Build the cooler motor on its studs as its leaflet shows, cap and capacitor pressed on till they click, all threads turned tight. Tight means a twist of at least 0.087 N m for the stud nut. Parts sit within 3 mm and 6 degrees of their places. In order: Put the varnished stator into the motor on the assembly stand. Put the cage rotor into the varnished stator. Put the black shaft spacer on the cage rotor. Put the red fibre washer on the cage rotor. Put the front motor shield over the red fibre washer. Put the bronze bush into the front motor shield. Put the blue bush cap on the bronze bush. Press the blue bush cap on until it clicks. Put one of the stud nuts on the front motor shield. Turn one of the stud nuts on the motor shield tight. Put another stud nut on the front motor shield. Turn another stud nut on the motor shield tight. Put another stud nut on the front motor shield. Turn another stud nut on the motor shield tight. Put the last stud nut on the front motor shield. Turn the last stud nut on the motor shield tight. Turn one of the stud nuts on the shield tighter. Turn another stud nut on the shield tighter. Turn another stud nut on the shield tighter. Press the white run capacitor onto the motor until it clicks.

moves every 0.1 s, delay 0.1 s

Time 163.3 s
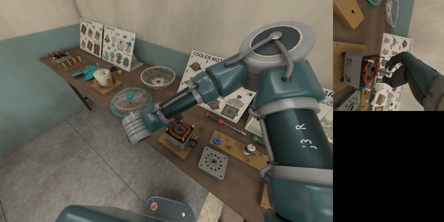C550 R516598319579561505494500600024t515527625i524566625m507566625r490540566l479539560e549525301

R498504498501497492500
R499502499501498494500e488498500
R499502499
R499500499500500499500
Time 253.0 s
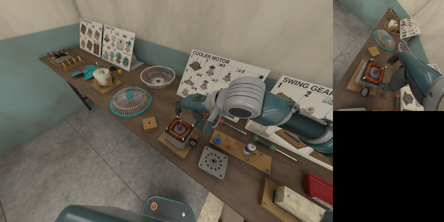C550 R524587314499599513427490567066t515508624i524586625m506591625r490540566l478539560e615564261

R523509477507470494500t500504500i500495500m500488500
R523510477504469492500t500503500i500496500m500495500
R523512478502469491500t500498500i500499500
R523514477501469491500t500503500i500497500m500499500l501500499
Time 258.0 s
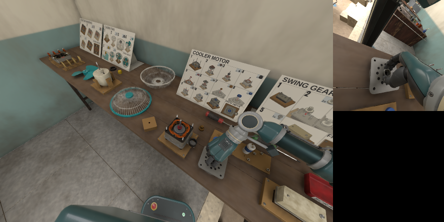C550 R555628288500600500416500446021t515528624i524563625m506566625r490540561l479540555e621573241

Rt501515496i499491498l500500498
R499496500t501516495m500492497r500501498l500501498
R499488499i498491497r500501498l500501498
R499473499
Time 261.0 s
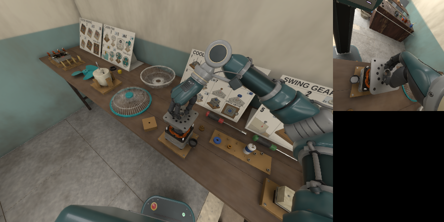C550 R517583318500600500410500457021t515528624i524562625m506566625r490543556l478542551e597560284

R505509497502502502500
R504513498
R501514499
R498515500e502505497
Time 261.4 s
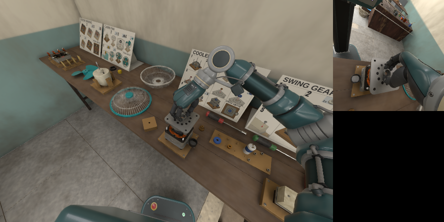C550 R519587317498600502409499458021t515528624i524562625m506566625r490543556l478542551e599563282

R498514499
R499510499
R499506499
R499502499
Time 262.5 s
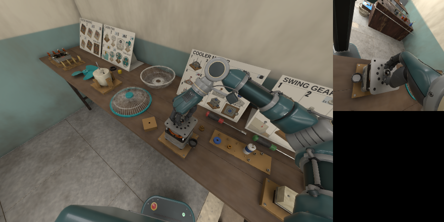C550 R518594317498600502409499458021t515528624i524562625m506566625r490543556l478542551e600566280

hold
R499503500
R499506500
R498508500500500501500
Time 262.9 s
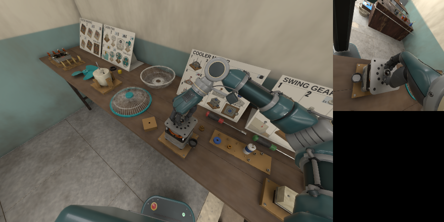C550 R518595318498600502409499458021t515528624i524562625m506566625r490543556l478542551e600566280

R499507500
R499504499
hold
R499499499
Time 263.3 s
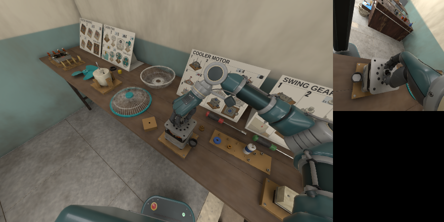C550 R518598318497600502409498458021t515528624i524563625m506566625r490543556l478542551e600568280

hold
hold
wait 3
R499507499500500498500
R498515499
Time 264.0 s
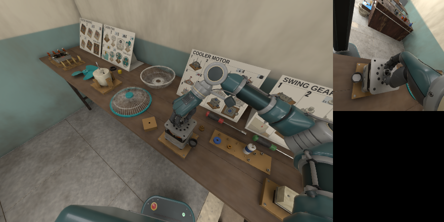C550 R518598318497600502409498458021t515528624i524563625m506566625r490543556l478542551e600568280

R498516500
R499511500
R499505499
hold
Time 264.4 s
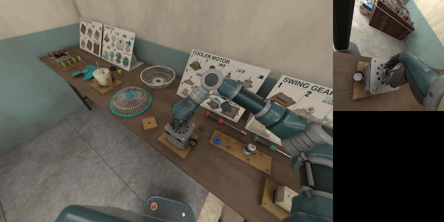C550 R518604318499600501409499458021t515528624i524563625m506566624r490543556l478542551e599571280

R500500499
hold
R500501499t502512497i498493498m500493498
Rt501504499i499498499m500498499
Rt500499500i500501500m500501500
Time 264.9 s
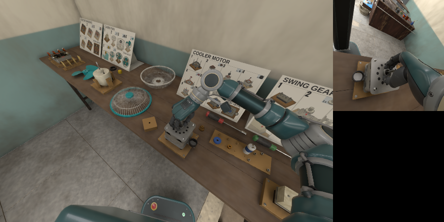C550 R518604318499600502409500458021t515529624i524563625m506567625r490543556l478542551e600571279

Rt500498500
R499500499t500497500i500501500m500501500
Rt500497500i500502500m500501500
Rt500493501i500507500m500505500r500499501l500499501
Rt500488501i500512500m500512500r500499502l500500503
Rt500487500m500509500r500498506l500499503
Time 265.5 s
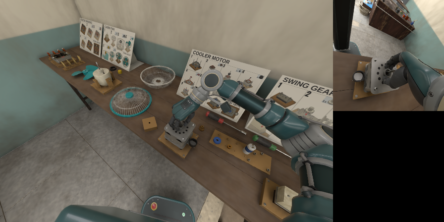C550 R518604318499600502409500458028t515525624i524567625m506571625r490543556l478541551e600571279

Rt501488500m500504500r500499504l501497504
Rm500498500r501497504l501498505
Rr501498503l500500503
Rr500499503l500501503
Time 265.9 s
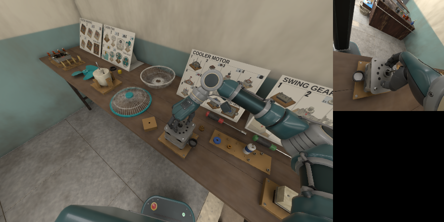C550 R518604318499600502409500458051t515512624i524577625m506578625r490540561l478539556e599571279

Rt500500499
Rt500501500
Rt500502500r500501501
R499499499t500504500r500501501l501499501
R499496499t500506500i499497500m500498500l501499500
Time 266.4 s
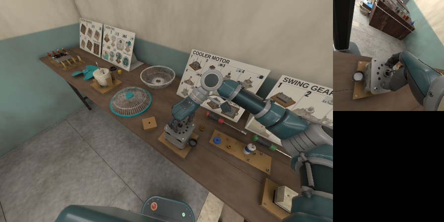C550 R518604318499600502409500458050t515512624i524577625m506577625r490540565l478540559e599571279

R499490500t500512499i499494499m500495499r500501498l501500498
R499479500t499502500i499500500m501501500r500500501l501500500
R499471499i500503500l500500501e499484505
R499470499500499499500e499484505
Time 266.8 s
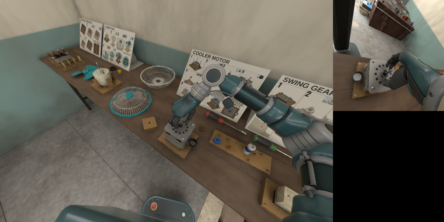C550 R518600318499600502409500458038t515521624i523573625m506574625r490540564l479539558e599569280

R499474499m500501500e499487504
R498482499e499491503
R498489499
hold
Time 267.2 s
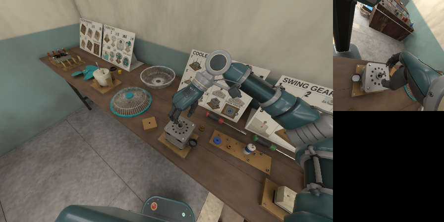C550 R518589318499600502410500457045t515517624i523578625m507577625r490540566l479539560e599563282

hold
R499500499
hold
Rt500499500
Rt500496501i499504501m499496498
Rt500488502i497511502m499480488
Rt500479500i495521500m499472472
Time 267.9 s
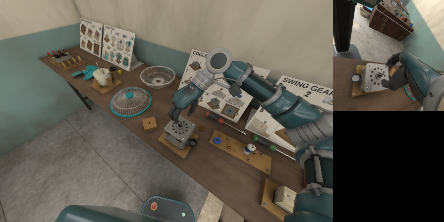C550 R518588318499600502410500457046t515516624i523578626m506576625r490540566l479539560e599563282

Rt501477498i495519498m500473458
Rt501483497i495516496m501487464
Ri496508498m501496479
Rt500496499i498504499m500499492
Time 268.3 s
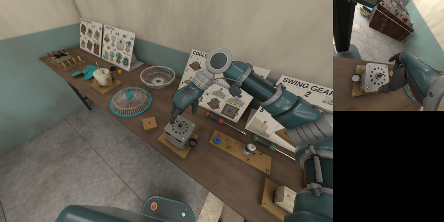C550 R518588318499600502410500457066t515491624i517601625m506544582r490540566l479539560e599563282

hold
hold
R511498495508498501500t500504501i500499500
R526497490515494501500t500513502i500495501
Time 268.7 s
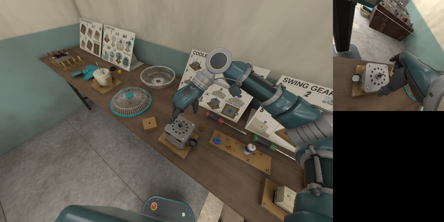C550 R518588318499600502410500457070t515487623i515603625m506543574r490540566l479539560e599563282

R541501486518492500500t500516501i500490501
R548508485517490498500t500514496i500492500
R550514486511490495500t500511490e528499458
R548517488504490493500t501512483
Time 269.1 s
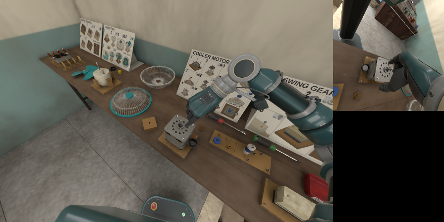C550 R534589314498597525415511449048t515504624i515591628m506543574r490540566l479539560e611564268

R546521489499491492500t501509486i500495490
R544526489497491491500t501511491i500492486
R541532490496492492500t500509497i500490483
R537536491496493493500t500505499i501491489
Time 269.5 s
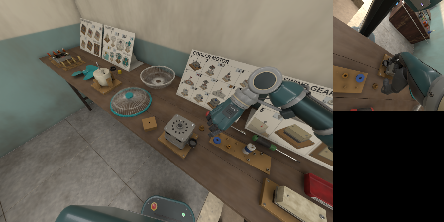C550 R555598309504596527425521438031t517517607i516583618m506543574r490540566l479539560e618564254

R534540491497495495500t500503500i501490495
R531541492498496496500t500501500i500497499
R525535493499496498500i500496500e505503483
R518527495i500498500
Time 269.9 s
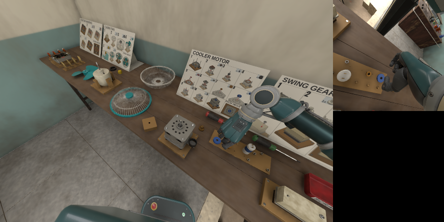C550 R570615305509597523432523431020t517523606i517572608m506543574r490540566l479539560e621567246

R511517497500499499500
R506510498500499499500t500501500i500498500m500500499r500500499l500500499
R502504499i500499500m500501500r500501500
Rr500501500
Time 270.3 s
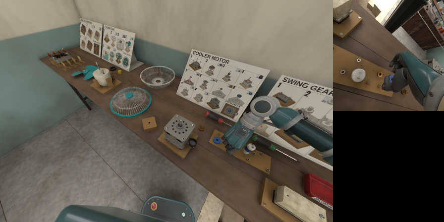C550 R576623304510597523434523428018t517524606i517570608m506543574r490540566l479539560e621568242

Rm500500501r500500501
R498499499t500499500l500500501
hold
hold
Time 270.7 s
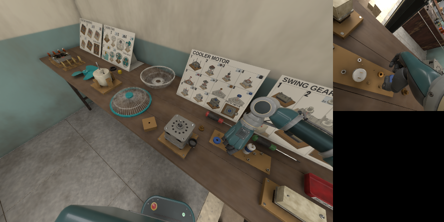C550 R577624304510597523434523428017t517524606i517570608m506544575r490540566l478539559e621568242

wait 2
R504512505488500505500
R509523510478500509500
R507525509482500507500
R502519503492500503500
